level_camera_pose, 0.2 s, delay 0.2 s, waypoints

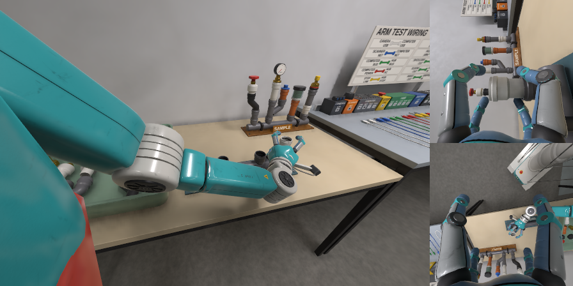R 352 -70 144, 0 100 0, -73 0 68, 126, tips 0 -73 123, 72 0 123, 0 72 123, -72 0 123. L 251 282 426, 47 0 88, 61 72 -33, 71, tips 0 42 123, 43 0 123, 0 -42 123, -42 0 123. Base. Head 43 33. Camera 397, 0 55 84, 100 0 0
R588482286500600500427500568126t500500500i500500500m500500500r500500500 L563570357547500588561572467071t500500500i500500500m500500500r500500500 B500500500 E500500

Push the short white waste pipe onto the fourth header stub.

L563569357547500588561572467071i499500500m500501500
